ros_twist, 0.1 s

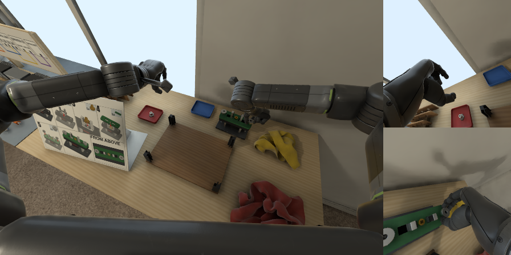R 472 -241 99, 1 0 -100, 32 -95 0, 19, tips 14 30 124, 24 63 126, 7 63 126, -10 40 61, -21 40 55. L 516 130 252, 35 -6 -93, -91 21 -36, 26, tips 15 -18 125, 15 -75 126, 6 -43 74, -10 -40 66, -21 -39 60. Base. Head 2 55. Camera 70 3 624, 56 2 -83, 4 -100 0

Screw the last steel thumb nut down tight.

right_twist: {linear: {x: 0.004, y: -0.004, z: -0.001}, angular: {x: 0.00, y: 0.02, z: 0.71}}
right_gripper: {position: 0.020}
right_thumb: {thumb_x: -0.002, thumb_y: -0.018, thumb_z: 0.001}
right_index: {index_x: 0.004, index_y: 0.013, index_z: 0.000}
right_middle: {middle_x: 0.000, middle_y: 0.017, middle_z: 0.001}
right_ring: {ring_x: 0.000, ring_y: 0.000, ring_z: 0.000}
right_little: {little_x: 0.000, little_y: 0.000, little_z: 0.000}
left_twist: {linear: {x: 0.003, y: 0.004, z: -0.002}, angular: {x: 0.00, y: 0.00, z: 0.00}}
left_gripper: {position: 0.026}
left_thumb: {thumb_x: 0.000, thumb_y: 0.000, thumb_z: 0.000}
left_index: {index_x: 0.000, index_y: 0.000, index_z: 0.000}
left_middle: {middle_x: 0.000, middle_y: 0.000, middle_z: 0.000}
left_ring: {ring_x: 0.000, ring_y: 0.000, ring_z: 0.000}
left_little: {little_x: 0.000, little_y: 0.000, little_z: 0.000}
cmd_vel: {linear: {x: 0.000, y: 0.000}, angular: {z: 0.00}}
head: {pan: 0.00, tilt: 0.00}
